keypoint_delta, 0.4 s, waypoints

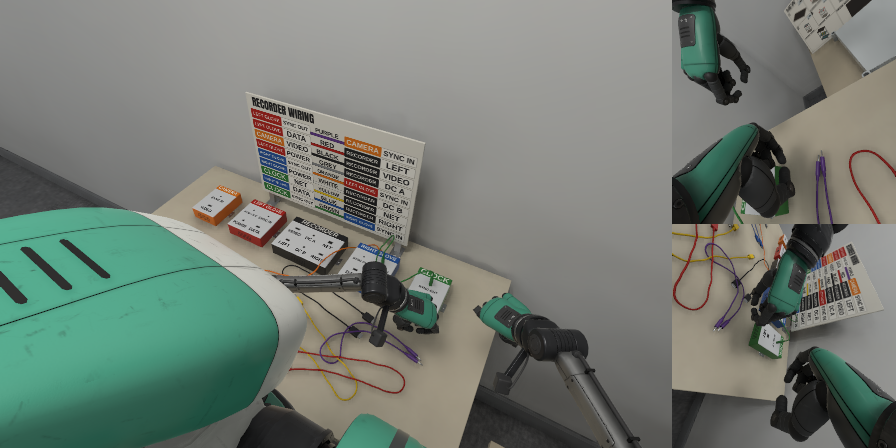R 335 734 422, 37 88 28, -59 0 81, 10, tips 17 29 107, 18 65 108, 7 44 74, -10 40 66, -22 40 59. L 174 806 462, 2 98 20, -99 -1 17, 0, tips 18 -35 105, 19 -55 107, 6 -44 73, -10 -40 65, -21 -39 58. Base. Camera 917, -1 70 71, 100 1 0

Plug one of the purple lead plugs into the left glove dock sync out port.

R500500500502500497497500504t500499500i500500500m500500500r500500500l500500499 L484541473549483545543483530t500499501i500497501m500500500r500500500l500500500
